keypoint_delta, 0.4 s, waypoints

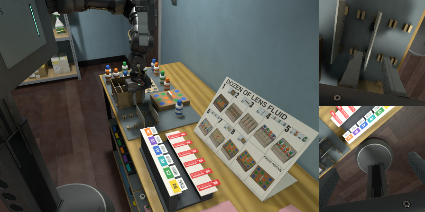R -28 168 553, 0 100 0, -9 0 -100, 110. L -95 604 899, -1 100 0, -91 -1 -41, 30. Base. Camera 730, 0 58 82, 100 -1 0

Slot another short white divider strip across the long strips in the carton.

R500500502500500499500499499 L502516496500500501502500497 B500500500
